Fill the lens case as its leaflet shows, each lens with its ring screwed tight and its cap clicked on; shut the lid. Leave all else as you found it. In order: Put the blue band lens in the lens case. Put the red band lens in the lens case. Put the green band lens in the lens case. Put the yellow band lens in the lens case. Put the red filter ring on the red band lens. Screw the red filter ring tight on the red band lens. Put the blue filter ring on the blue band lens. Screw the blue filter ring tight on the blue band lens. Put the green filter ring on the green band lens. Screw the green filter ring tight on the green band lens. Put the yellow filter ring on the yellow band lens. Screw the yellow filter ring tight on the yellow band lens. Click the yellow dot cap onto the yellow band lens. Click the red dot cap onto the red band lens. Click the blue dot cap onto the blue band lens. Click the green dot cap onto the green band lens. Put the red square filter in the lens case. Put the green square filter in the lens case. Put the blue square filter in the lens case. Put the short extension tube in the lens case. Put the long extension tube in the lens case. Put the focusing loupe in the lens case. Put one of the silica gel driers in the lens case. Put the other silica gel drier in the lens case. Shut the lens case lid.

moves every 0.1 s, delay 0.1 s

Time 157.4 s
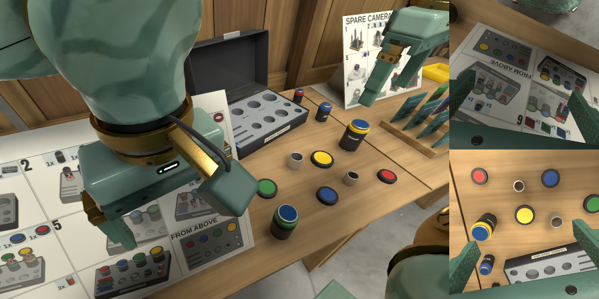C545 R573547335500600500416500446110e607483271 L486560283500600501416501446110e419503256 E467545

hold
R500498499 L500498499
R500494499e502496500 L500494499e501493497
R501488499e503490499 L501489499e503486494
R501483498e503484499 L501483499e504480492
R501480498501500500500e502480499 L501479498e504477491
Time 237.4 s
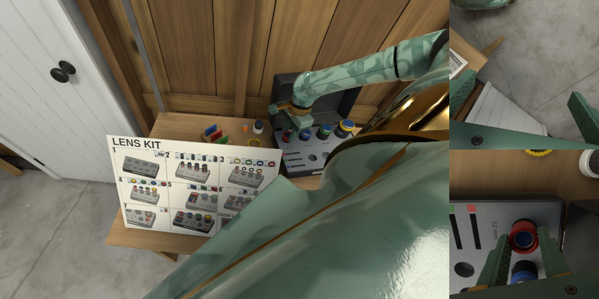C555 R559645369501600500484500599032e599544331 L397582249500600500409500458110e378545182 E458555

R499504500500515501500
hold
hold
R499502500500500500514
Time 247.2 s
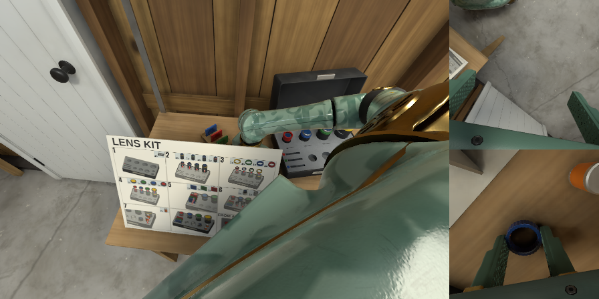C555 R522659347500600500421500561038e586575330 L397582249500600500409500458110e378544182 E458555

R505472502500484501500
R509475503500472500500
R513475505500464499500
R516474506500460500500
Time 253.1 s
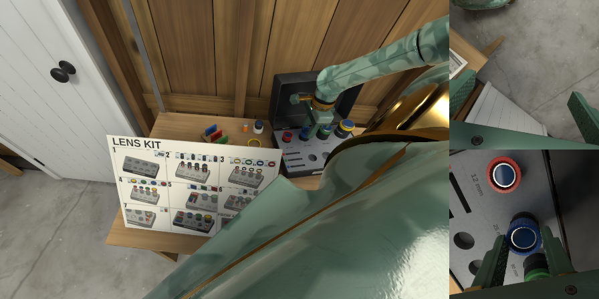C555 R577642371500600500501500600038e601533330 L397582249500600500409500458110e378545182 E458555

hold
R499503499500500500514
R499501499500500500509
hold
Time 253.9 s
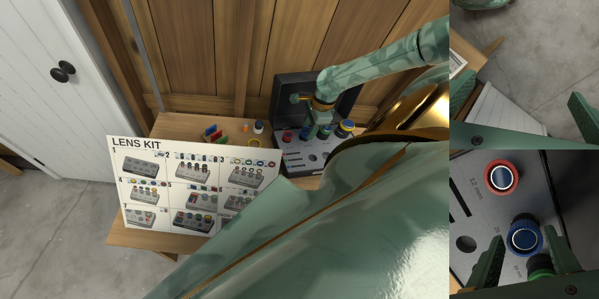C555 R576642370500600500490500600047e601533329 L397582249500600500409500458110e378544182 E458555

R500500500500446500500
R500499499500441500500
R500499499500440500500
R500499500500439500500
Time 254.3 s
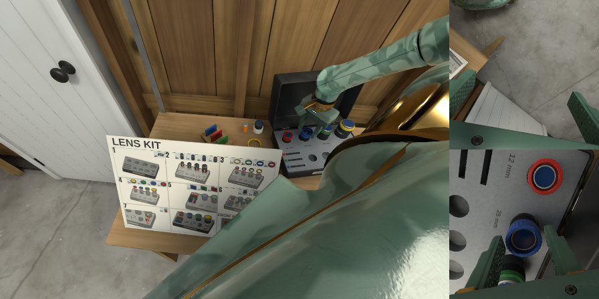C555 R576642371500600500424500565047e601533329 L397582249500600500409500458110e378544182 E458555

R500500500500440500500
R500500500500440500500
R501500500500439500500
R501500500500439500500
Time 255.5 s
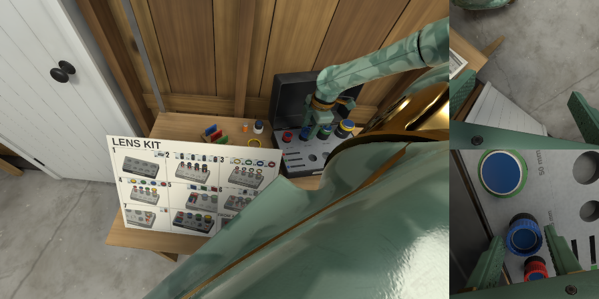C555 R576643370500600500520500402047e602534329 L397582249500600500409500458110e378544182 E458555

R500499500500496500461
hold
R500500500500503500500
R500501500501514500500
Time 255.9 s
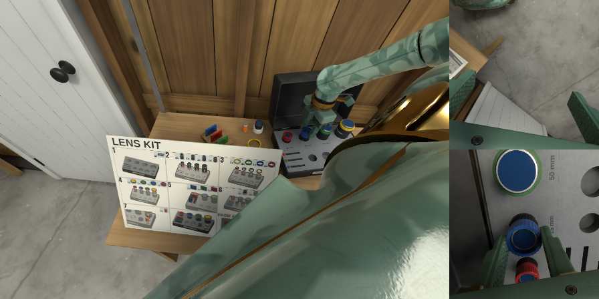C555 R576643371500600500527500404038e602534329 L397582249500600500409500458110e378544182 E458555

R500502499500527500500
R500503500500542500500
R500503500500554500500
R500503499500560500500
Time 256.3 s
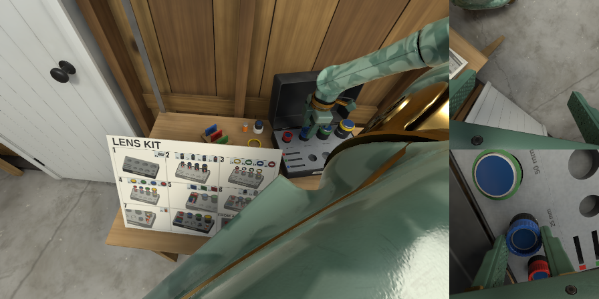C555 R576643371500600500482500402038e601534329 L397582249500600500409500458110e378544182 E458555

R500503499500561500500
R500503499500561500500
R500503499500561500500
R500503499500561500500
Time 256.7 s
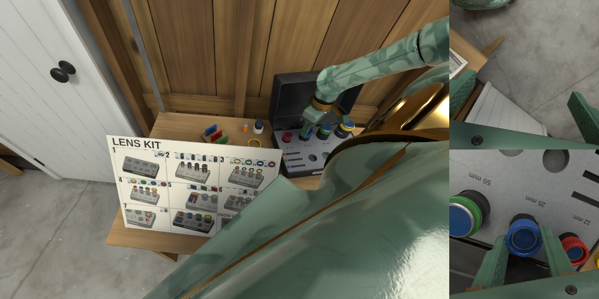C555 R576643371500600501413500451038e601533329 L397582249500600500409500458110e378544182 E458555

R500503499500561500500
R500504499500561500500
R500504499500561501500
R500504499500561501500e501505499
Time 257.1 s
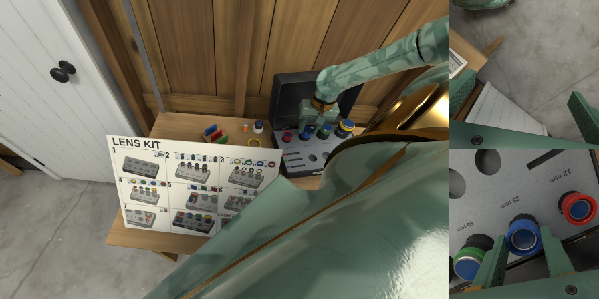C555 R576643371500600501406500535038e601533330 L397582249500600500409500458110e378545182 E458555

R500504499499561500500
R500504499500561500500
R500504499500559500500
R500504499500545500500
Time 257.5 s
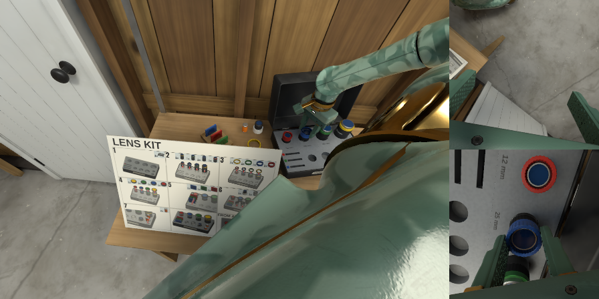C555 R576643371500600501466499594038e601534330 L396582249500600500409500458110e378545182 E458555

R500504499500529500500
R500504499500515500500
hold
hold
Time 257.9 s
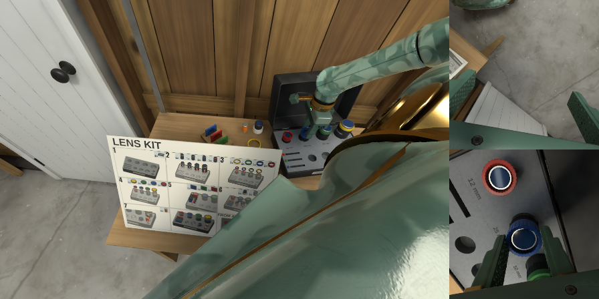C555 R576643371500600500503500600038e601534330 L396582249500600500409500458110e378545182 E458555

R500502499500500500514
R500501499500500500510
hold
R500499500500498500500
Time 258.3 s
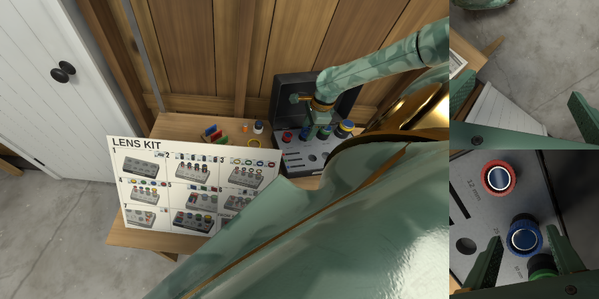C555 R576643370500600500503500600048e601534329 L396582249500600500409500458110e378545182 E458555

R500498500500487500500
R500498500500473500500
R500499500500457500500
R500500500499446500500
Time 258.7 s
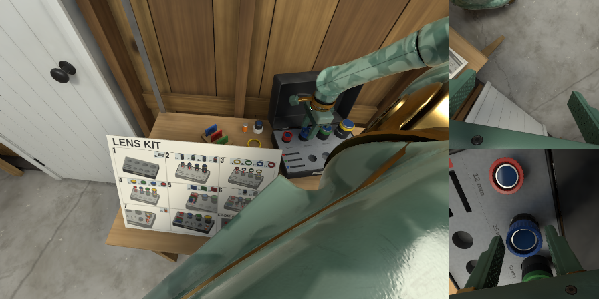C555 R576643371500600500476500597048e601534329 L396582249500600500409500458110e378545182 E458555

R500500499499441500500
R500500499500440500500
R500499500500440501500
R500499500500439500500
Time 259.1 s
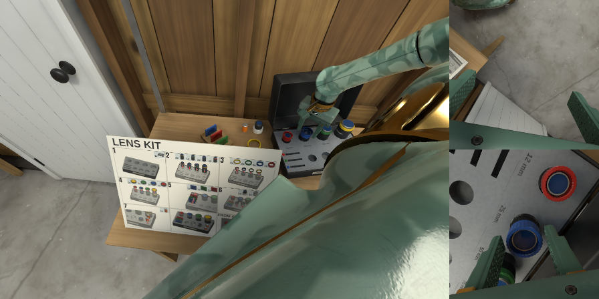C555 R576643370500600500412500547048e601534329 L396582249500600500409500458110e378545182 E458555

R501499500500439500500
R501500500500439500500
R501500500500440500500
R500500499500440500500
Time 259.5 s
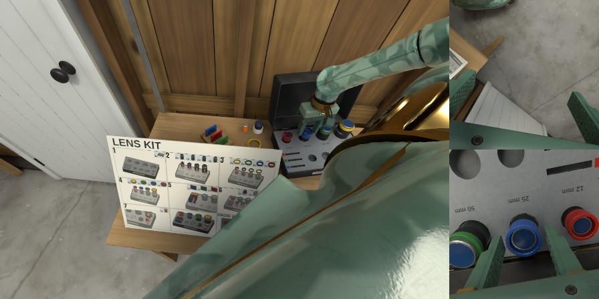C555 R576643371500600500407500462048e601534329 L396582249500600500409500458110e378545182 E458555

R500500500500440500500
R500500500500439500500
R500500500500439500500
R500499500500442500500
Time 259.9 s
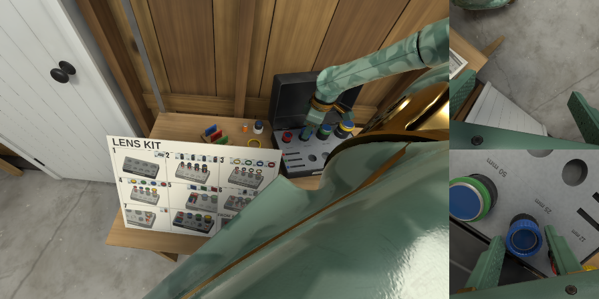C555 R576643371500600500469500405048e602534329 L396582249500600500409500458110e378545182 E458555

R500499500500455500500
R500500499500471500460
R500500499500486500460
R500500500500495500490
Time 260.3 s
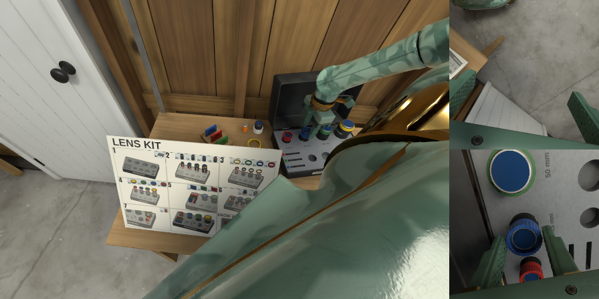C555 R576643371500600500526500403038e602534329 L396582249500600500409500458110e378545182 E458555

R500500500500500500490
R500500500500503500490
R501501500500514500500
R501503500500527500500
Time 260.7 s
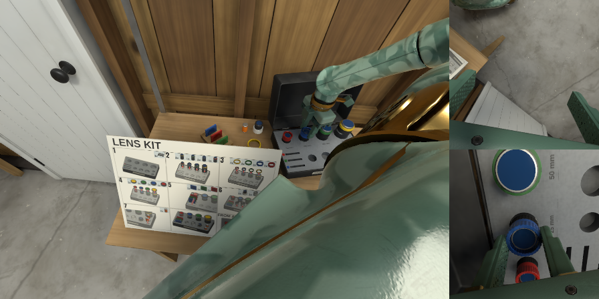C555 R576643371500600500524500403038e602534329 L396582249500600500409500458110e378545182 E458555

R501503500500543500500
R500503500500554500500
R500503500500559500500
R500504500500561500500
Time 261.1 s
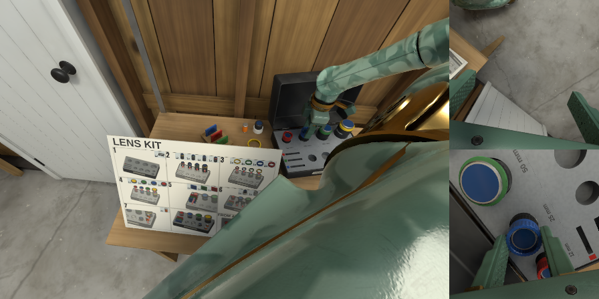C555 R576643371500600500461500408038e602534329 L396582249500600500409500458110e378545182 E458555

R501504499500561500500
R501504499500561500500
R500504500500561500500
R500504500500561500500
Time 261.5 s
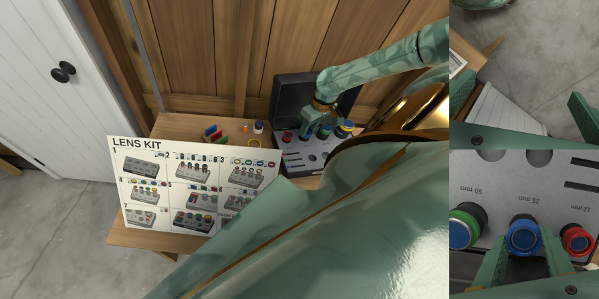C555 R576643371500600501404500470038e601534329 L396582249500600500409500458110e378545182 E458555

R500504499500561500500
R500504499500561500500
R500504499500561500500
R500504499500561500500
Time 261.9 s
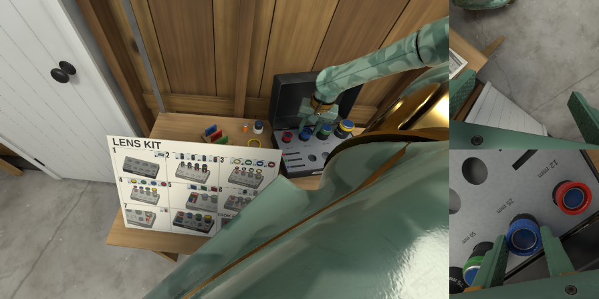C555 R576643371501600500416500554038e601534330 L396582249500600500409500458110e378545182 E458555

R500504500500561500500
R500504500500559500500
R500504500500545500500
R500504499500530501500
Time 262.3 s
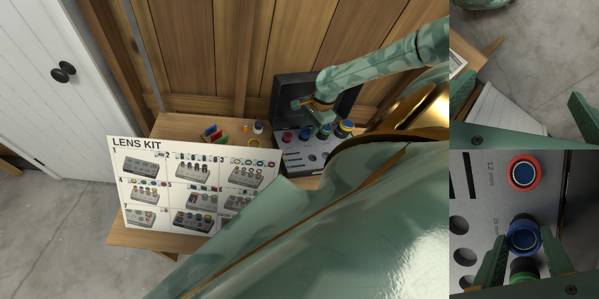C555 R576643371500600500484500599038e601534330 L396582249500600500409500458110e378545182 E458555

R500504500500515500500
hold
hold
hold
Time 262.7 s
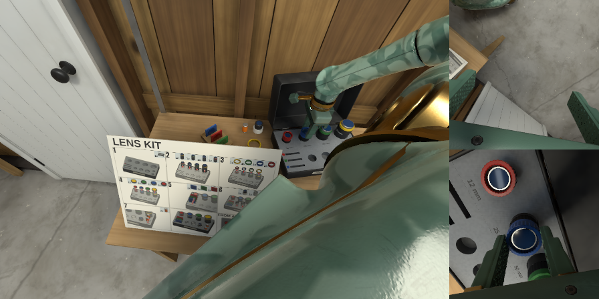C555 R576643371501600500503500600038e601534330 L396582249500600500409500458110e378545182 E458555

R500503500500500501515e502504498 Le500500501
R500501500500500500510
hold
R500499499500498500500
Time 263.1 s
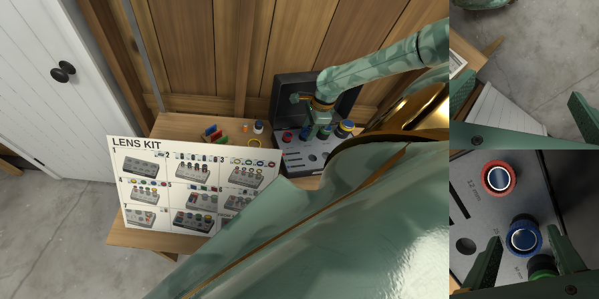C555 R576643371500600500503500600048e601534329 L396582249500600500409500458110e378544182 E458555

R500498499500487500500
R500498499500473500500
R500499500500457500500
R501500500500446500500
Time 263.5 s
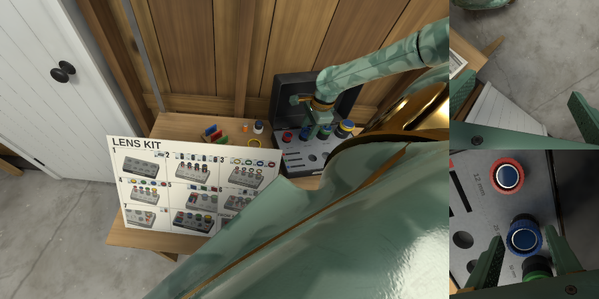C555 R576643370500600500476500597048e601534329 L396582249500600500409500458110e378545182 E458555

R501500500500441500500
R500500500500440500500
R500500500500440500500
R500500500500440500500
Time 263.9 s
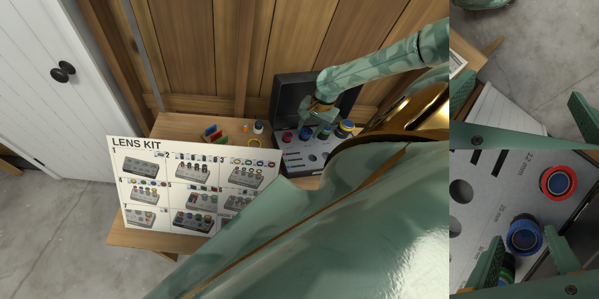C555 R576643371500600500411500546048e601534329 L396582249500600500409500458110e378545182 E458555

R500499500500440500500
R500499500499439500500
R500500499499439500500
R500500499500439500500
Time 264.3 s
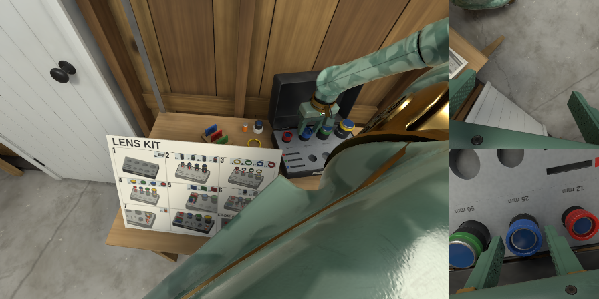C555 R576643371500600500407500462048e602534329 L396582249500600500409500458110e378545182 E458555

R500500500500440500500
R501499500500440500500
R500500500500439500500
R500500500500442500500
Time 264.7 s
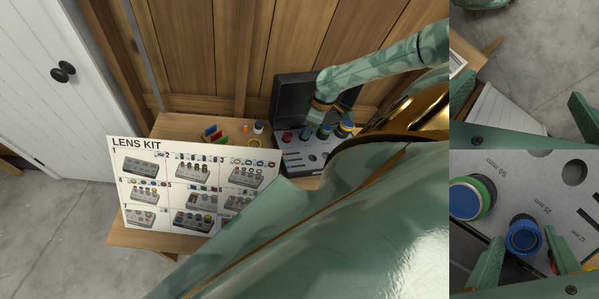C555 R576643371500600500469500405048e602534329 L396582249500600500409500458110e378545182 E458555

R500500500500455500500
R500499500500471500460
R500499500500486500460
R500500500500496500460
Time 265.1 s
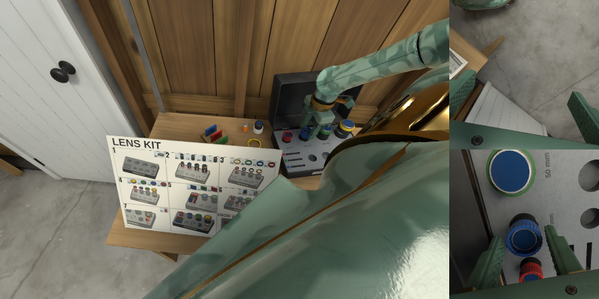C555 R576643371500600500526500404038e602534329 L396582249500600500409500458110e378545182 E458555

hold
R500500499500503500500
R500501499500513500500
R501502500500527500500
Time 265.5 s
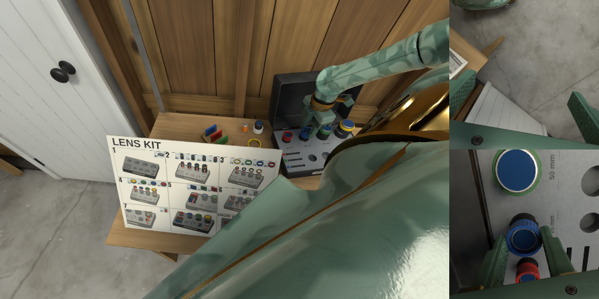C555 R576643371500600500524500403038e602534329 L396582249500600500409500458110e378545182 E458555

R501503500500542500500
R500503500500553500500
R500503500500559500500
R501504500500560500500
